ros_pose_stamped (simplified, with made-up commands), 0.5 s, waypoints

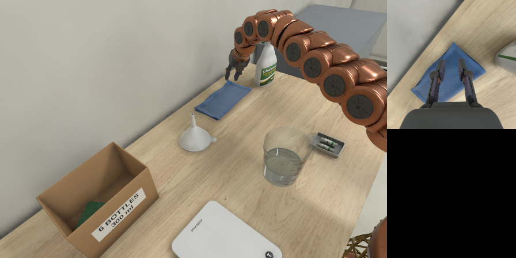R 839 -242 70, 38 -12 -92, -67 -72 -18, 29. Camera 335 492 611, 53 -49 -69, -74 -67 -9
pose: {position: {x: 0.8389, y: -0.2422, z: 0.0696}, orientation: {x: -0.907, y: 0.371, z: -0.200, w: 0.017}}
gripper: {position: 0.0288}

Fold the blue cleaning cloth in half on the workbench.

pose: {position: {x: 0.8386, y: -0.2419, z: 0.0870}, orientation: {x: -0.907, y: 0.372, z: -0.198, w: 0.017}}
